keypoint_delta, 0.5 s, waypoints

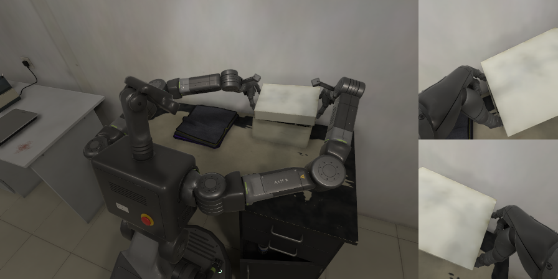R 399 641 806, -20 96 20, 37 -12 92, 70, tips 13 -9 123, 15 107 123, 7 44 74, -10 40 66, -21 39 59. L 154 655 912, 38 93 -2, -36 12 -92, 64, tips 15 8 123, 15 -99 125, 6 -43 74, -10 -40 66, -22 -39 60. Base. Camera 870, -7 70 71, 99 10 0

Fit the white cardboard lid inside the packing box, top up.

R499500499501498505498499497t505501500i502504497m500500499r500500500l500500500 L502499495502499505500499496t503500500i502503501m500500500r500500500l501500499 B500500500
